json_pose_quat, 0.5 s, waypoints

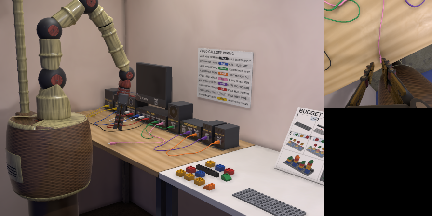R 382 -31 903, -15 11 -98, -55 -83 -1, 25. Base. Camera -852 -1718 1451, 66 72 -21, 74 -68 0
{"arm": {"position": [0.382, -0.031, 0.903], "rotation": [0.030, -0.954, 0.286, 0.088], "gripper": 0.025}, "base": [0.000, 0.000, 0.000]}

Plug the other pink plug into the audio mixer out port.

{"arm": {"position": [0.361, -0.033, 0.864], "rotation": [0.021, -0.975, 0.202, 0.092]}}
